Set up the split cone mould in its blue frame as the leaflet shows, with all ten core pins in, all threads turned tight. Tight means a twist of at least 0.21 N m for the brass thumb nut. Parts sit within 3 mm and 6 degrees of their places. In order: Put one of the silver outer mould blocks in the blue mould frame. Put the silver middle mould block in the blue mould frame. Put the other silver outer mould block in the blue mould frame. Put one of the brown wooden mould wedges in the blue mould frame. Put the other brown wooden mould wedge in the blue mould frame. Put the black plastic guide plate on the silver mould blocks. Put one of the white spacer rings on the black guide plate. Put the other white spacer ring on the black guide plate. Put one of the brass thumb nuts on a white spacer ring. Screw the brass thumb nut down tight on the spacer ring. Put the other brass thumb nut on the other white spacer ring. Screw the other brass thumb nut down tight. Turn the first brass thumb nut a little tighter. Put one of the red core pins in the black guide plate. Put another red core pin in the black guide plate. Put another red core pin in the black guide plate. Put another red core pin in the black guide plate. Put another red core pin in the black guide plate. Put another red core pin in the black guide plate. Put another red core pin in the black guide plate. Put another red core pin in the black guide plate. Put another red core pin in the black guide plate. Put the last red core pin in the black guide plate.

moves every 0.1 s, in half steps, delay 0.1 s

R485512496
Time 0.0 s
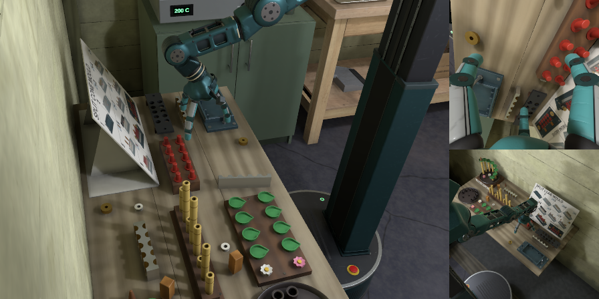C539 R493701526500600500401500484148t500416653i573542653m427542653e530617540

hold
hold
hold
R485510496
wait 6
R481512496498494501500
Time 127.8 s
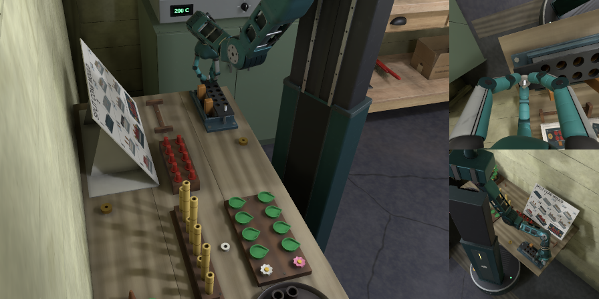C539 R498709602503600502456503410016t500485652i514508652m485509652e525644531

Rt500499500i501500500m499500500
Rt500499500i501501500m499501500
Rt500498500i501501500m498501500
Rt500498500i502501500m498501500
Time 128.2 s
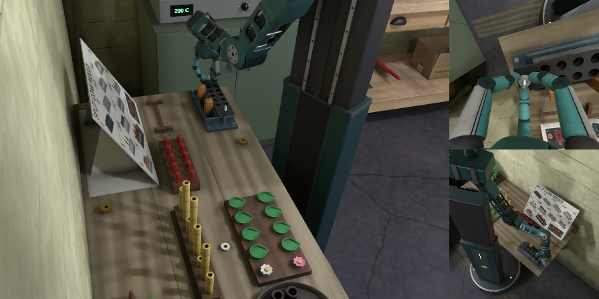C539 R498709602503600502456503410019t500483652i516509652m484509652e525644531

Rt500493500i505503500m494503500
Rt500493500i508504500m492504501
Ri508505501m492505501
Ri507504501m493504502
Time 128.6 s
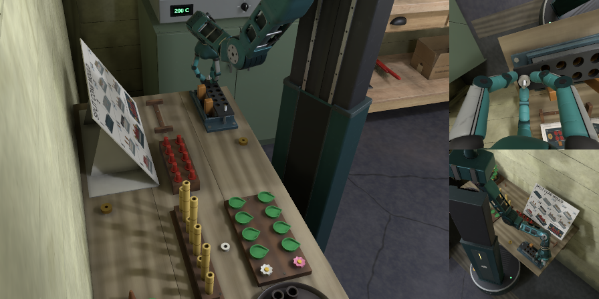C539 R498710602503600502456503410031t500476652i521512652m480512651e525644531

Ri503502501m494504502
hold
Ri500500501
Ri499500500
hold
R501502502i499499500
R501484502
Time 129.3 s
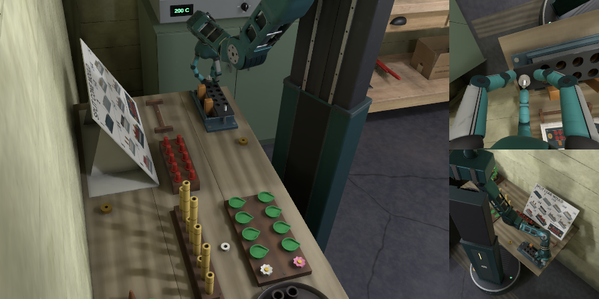C539 R498709602503600502456503410037t500475652i524514653m476514652e525644531

R501464497500498500500i498499500
R503454476500494500500m503498500
R505456451500488500500m504497499
R505472423498482501500
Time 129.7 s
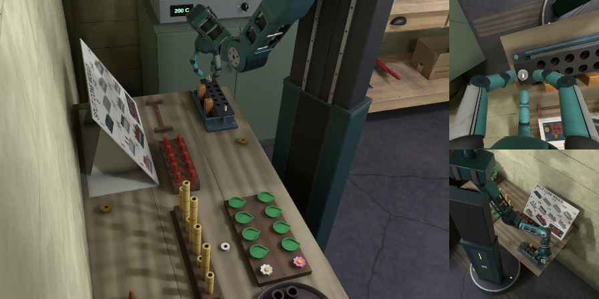C539 R498701598503600503459504409037t500475652i522513653m475515653e528648526

R504488404497480499500
R504496397497476499500
R504498397497472499500
R503498398497472499500
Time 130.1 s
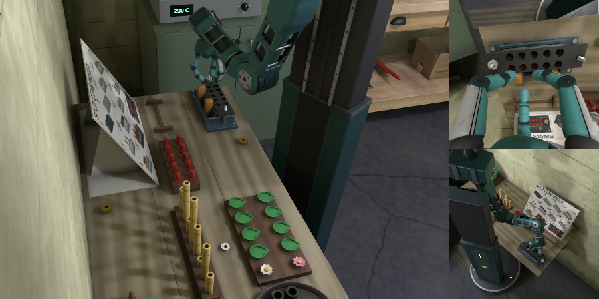C539 R498698577503600503475503403035t500475652i522513653m477513652e536655508

R498496399497472499500
R489494400497470499500
R483494402498470501500
R474492403498470501500
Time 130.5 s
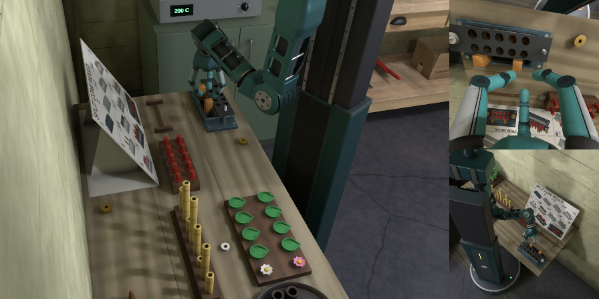C539 R497696555503600503497503400035t500475652i522513653m477513652e546657495

R467490406497470499500
R459490409496470501500
R452490414496472501500
R451488412497472499500
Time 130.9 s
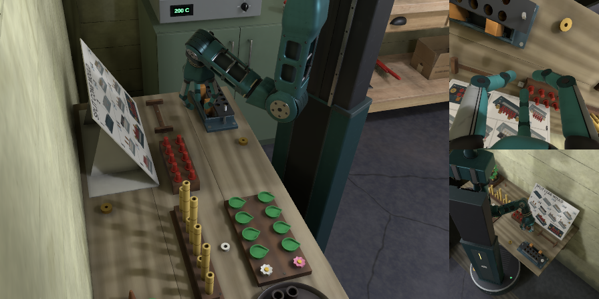C539 R489693533502600502520502402035t500475652i522513653m477513652e550658493

R453486411497470499500
R461486408497470502500
R468486405497470502500
R476486402497470499500
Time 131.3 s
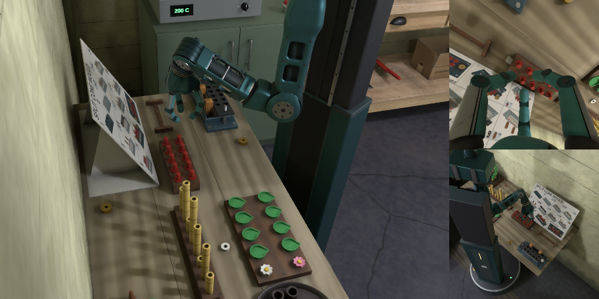C539 R479690513502600502542501409035t500475652i522513653m477513652e548658493

R482486400497472499500
R491486399497472502500
R498486399497470502500
R507486398497470502500
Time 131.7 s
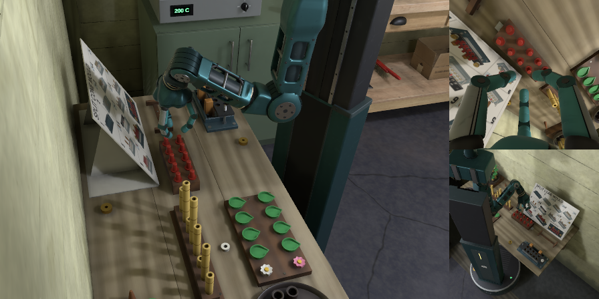C539 R476686491501600502561501421035t500475652i522513653m477513652e546657492

R515486399495470503500
R524486401496470505500
R530486403495472506500
R539486405493472507500
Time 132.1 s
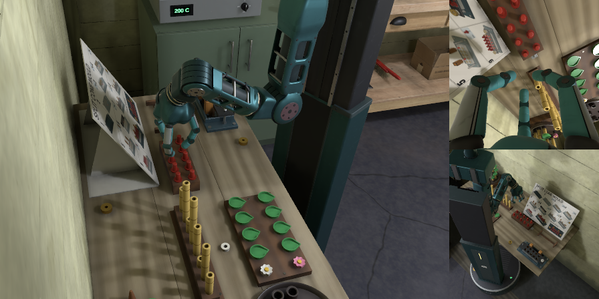C539 R480683469498600501578502437035t500475652i522513653m477513652e546657490

R545486408493470507500
R552486410493470507500
R557486414492470506500
R563486420492470503500
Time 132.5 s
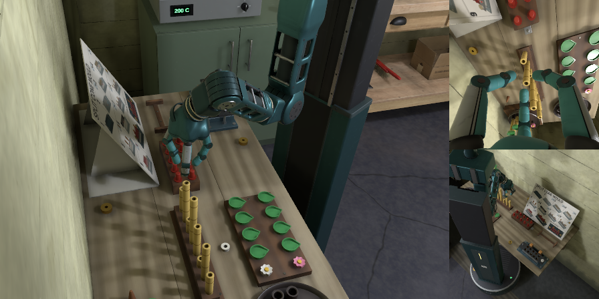C539 R491679449492600495590505456035t500475652i522513653m477513652e547657490

R568488426494470502500
R570494437497472499500
R570506449501476497500
R557536463505480494500
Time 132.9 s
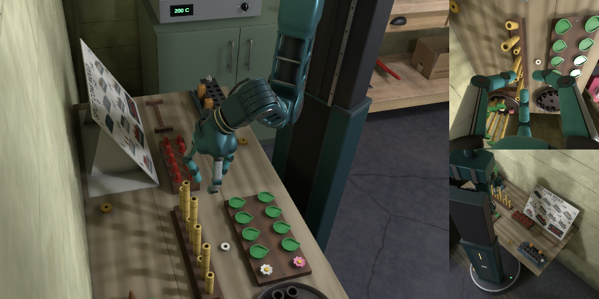C539 R505677434493599492597505476035t500475652i522513653m477513652e548657488

R542564476512482489500
R525572487510486490500
R513566494507488495500
R506550498503490498500
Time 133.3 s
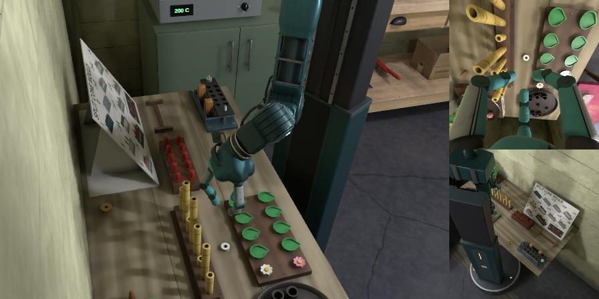C539 R513690429499600499599501489035t500475652i522513653m477513652e548657489

R504534502502494499500
R504528502
R503528501
R501538502
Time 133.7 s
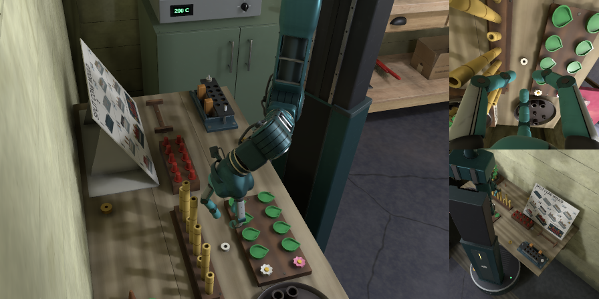C539 R514698429500600500600500493035t500475652i522513653m477513652e549658491

R501548502
R501556502
R501560502
R503550501
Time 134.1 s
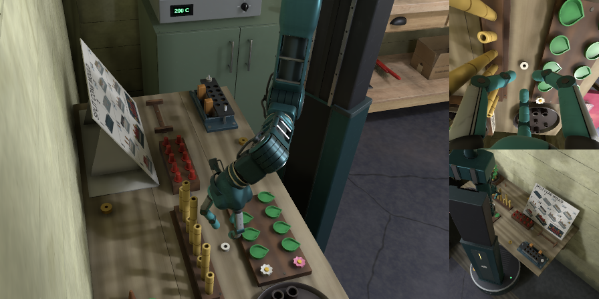C539 R514709429500600500600500493035t500475652i522513653m477513652e549658493

R504534502
R502518503
R501506502
hold
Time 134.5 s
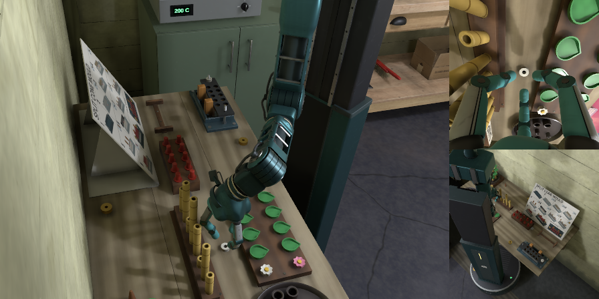C539 R514715429500600500600500493035t500475652i522513653m477513652e549658493

R503500501500498500500
hold
hold
hold
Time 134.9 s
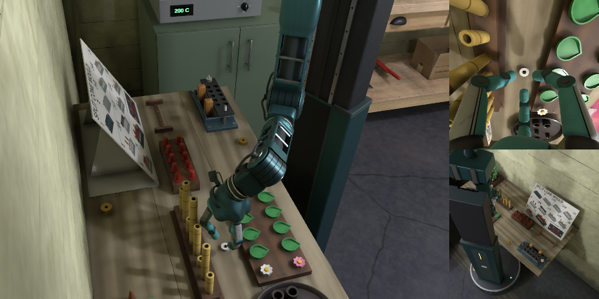C539 R514715429500600500600500493035t500475652i522513653m477513652e549658493

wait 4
R502514503
R502530503
R503536501
R503534501
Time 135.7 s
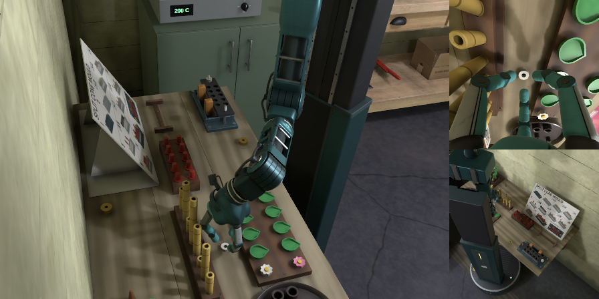C539 R514720429500600500600500493035t500475652i522513653m477513652e549658493

R501528502
R501520502
hold
hold
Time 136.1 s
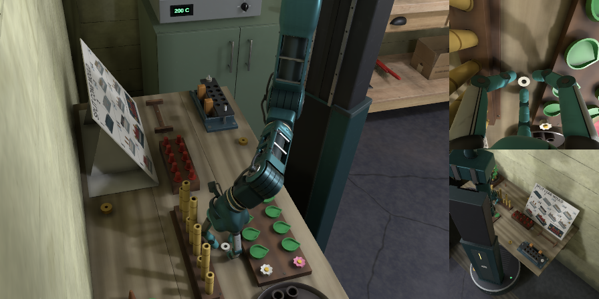C539 R514724429500600500600500493034t500475652i522513652m478513652e549658492

Rt500503500i498499500m502499500
Rt500505500i496498500m504498500
Rt500505500
Rt500505500i496498500m504498500
Rt500505500i496498500m504498500
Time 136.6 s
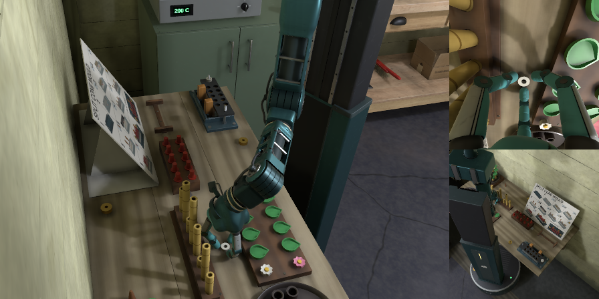C539 R514724429500600500600500493026t500480652i519511652m481511652e549658492

Rt500505500i496498500m504498500
Rt500505500i496498500m504498500
Rt500503500i496497500m504498500
Rt500503498i496498498m504498498
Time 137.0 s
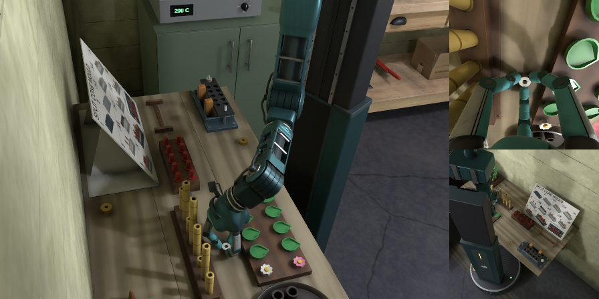C539 R514724429500600500600500493019t500485653i516509653m484509653e549658492

Rt500506497i492495496m508496496
Rt500507496i490494494m510494494
Ri491495495m509495495
hold
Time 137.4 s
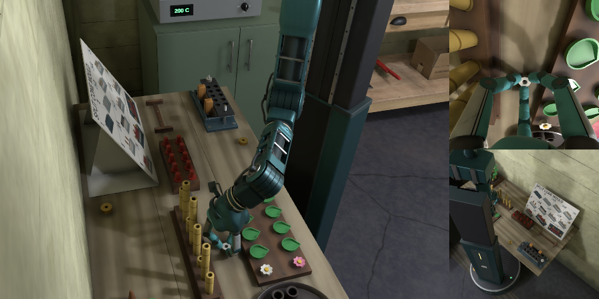C539 R514724429500600500600500493016t500485652i515509652m485509652e549658492

hold
R503482501
R503458501
R502434503
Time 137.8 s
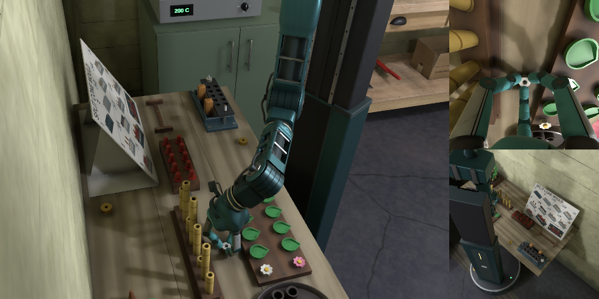C539 R514721429500600500600500493016t500485652i515509652m485509652e549658493

R502416503
R499402503500504500500
R497396502500508500500
R490396507498512501500
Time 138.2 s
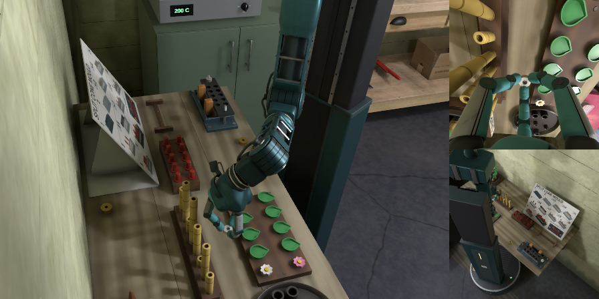C539 R514702429500600500600500491016t500485652i515509652m485509652e549658491

R479402512498514501500
R457422525498518501500
R435448540499522503500
R425478557501524502500
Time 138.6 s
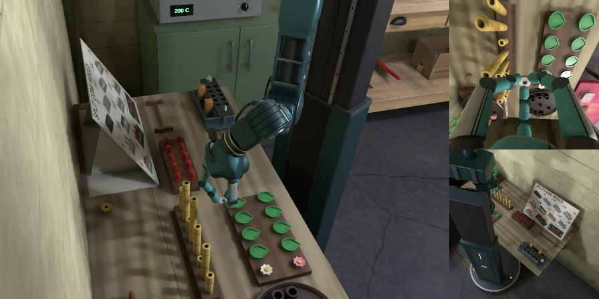C539 R506683433499600498598501479016t500485652i515509652m485509652e546657486

R425498571500524500500
R430506582502524499500
R438506589504524499500
R446506594504524499500
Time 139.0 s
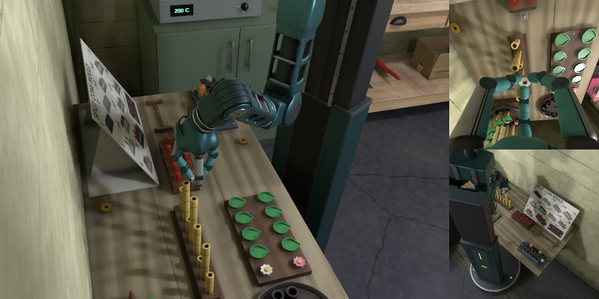C539 R490681449500600499592500462016t500485652i515509652m485509652e545657488

R450508596503524501500
R457508600503524501500
R465508604502524499500
R474506606501524502500
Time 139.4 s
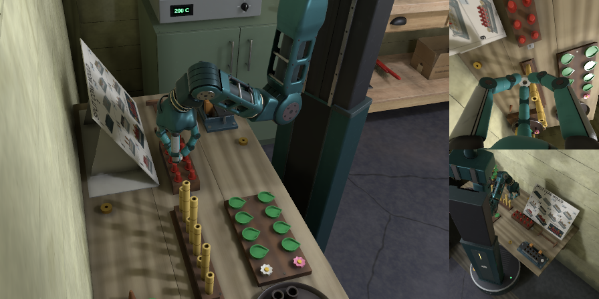C539 R480682470501600500584499445016t500485652i515509652m485509652e545657491

R482506607501524502500
R492508608501522502500
R499508610503522501500
R509508611503524501500
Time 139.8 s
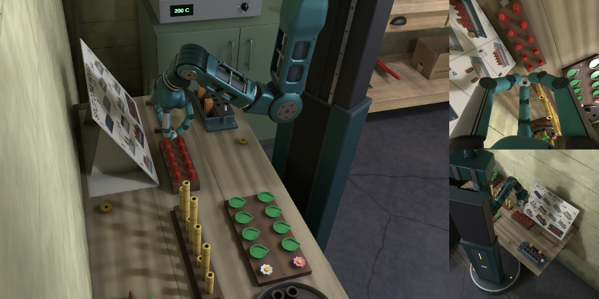C539 R476683493501600500573499432016t500485652i515509652m485509652e547658493

R516508608501524502500
R525506607501524502500
R534506605502524499500
R543508601502524499500
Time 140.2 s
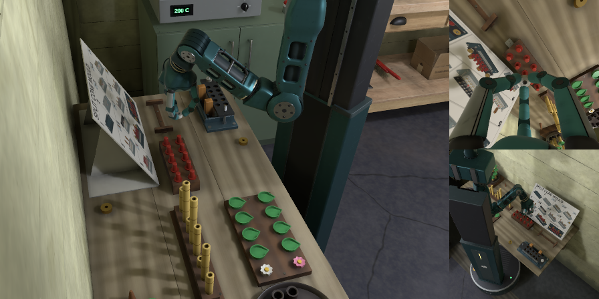C539 R480684517500600500559500419016t500485652i515509652m485509652e549658493

R550508600503524501500
R556508595503522501500
R561508592502522499500
R569506586502524499500
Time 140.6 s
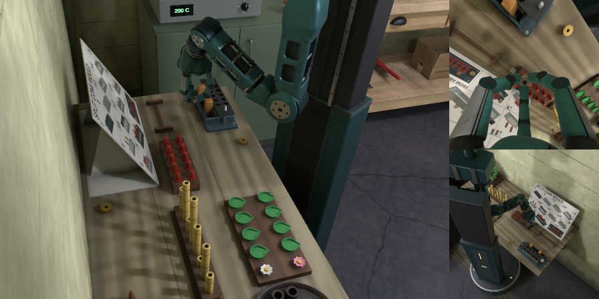C539 R491685538500600500544500410016t500485652i515509652m485509652e550658492

R576510578502524499500
R579524565502520499500
R576540550502516499500
R552556530502512499500
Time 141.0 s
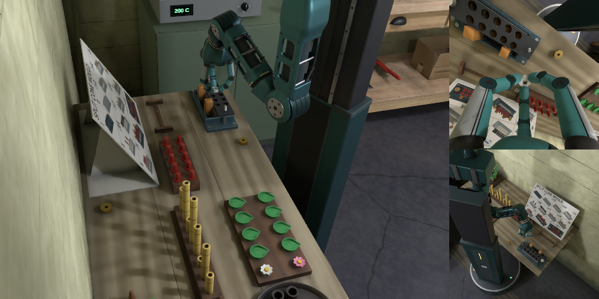C539 R507689553501600500528500404016t500485652i515509652m485509652e552657490

R525564512
R509556503500502500500m508494495
R502540503m508494495
R501520502m508494495
